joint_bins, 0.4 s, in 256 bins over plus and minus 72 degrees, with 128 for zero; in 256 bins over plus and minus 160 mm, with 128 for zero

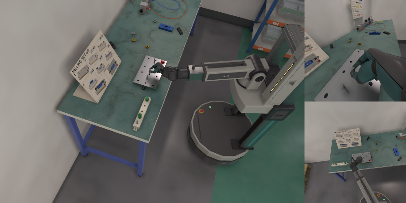R joints -5 86 73 -55 -62 137, 736 -90 74, 72 -12 -68, -16 -99 0, 0, tips 16 41 121, 17 62 122, 7 32 70, -8 29 64, -17 31 56. Torso joints 590. Base. Camera 833 1075 1415, -7 -55 -83, -100 1 7

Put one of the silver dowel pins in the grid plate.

129 129 133 133 125 122 0 130 127 128 128 128 128 128 128 128 128 128 128 128 128 128 128 128 128 128
